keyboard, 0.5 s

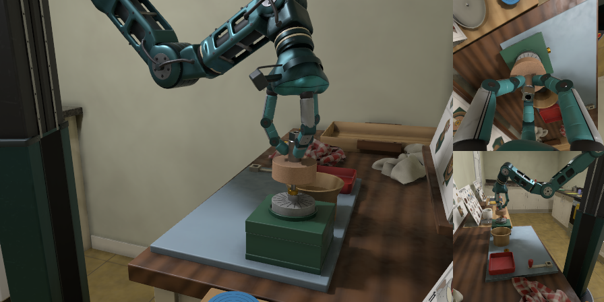R 113 172 639, 1 100 1, -22 -1 98, 15, tips 0 -16 152, 14 8 152, -14 8 152. Base. Camera 380, 0 27 96, 100 2 0

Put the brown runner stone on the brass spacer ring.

> f37 x12 thumb 1 -17 9 index 21 11 13 middle -23 15 15
